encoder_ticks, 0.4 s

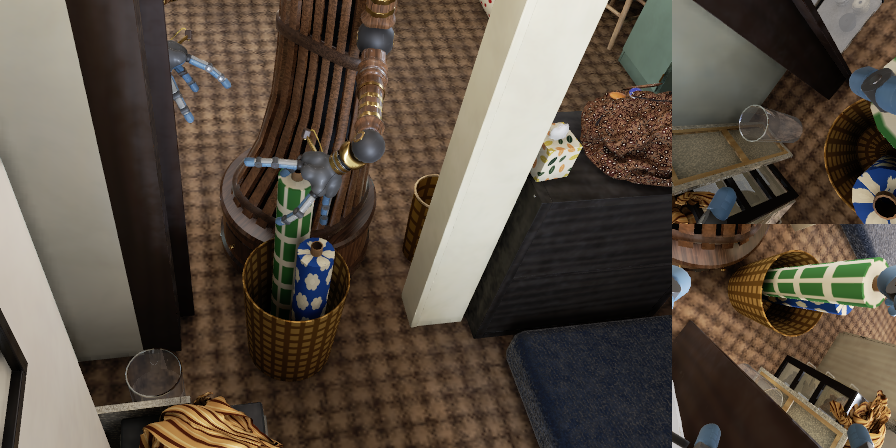R joints -65 -21 54 117 52 -98 -21, 419 -111 909, -11 56 -82, 73 60 31, 195, tips 0 -110 179, 109 0 179, 0 109 179, -109 0 179. L joints 24 -14 6 106 46 -89 4, 484 264 840, 39 -58 -71, -83 -56 0, 148, tips 0 84 179, 146 0 157, 0 -83 179, -145 0 159. Torso joints 533. Camera 1477 952 2163, -58 -30 -76, -57 82 10
1304,1809,2663,3376,2643,938,1814,195,0,-110,179,109,0,179,0,109,179,-109,0,179,2326,1888,2121,3258,2571,1034,2094,148,0,84,179,146,0,157,0,-83,179,-145,0,159,533

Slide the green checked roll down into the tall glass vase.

1304,1810,2664,3376,2643,938,1814,195,0,-110,179,109,0,179,0,109,179,-109,0,179,2284,1846,2150,3325,2599,861,1962,148,0,85,179,146,0,157,0,-84,179,-147,0,157,533
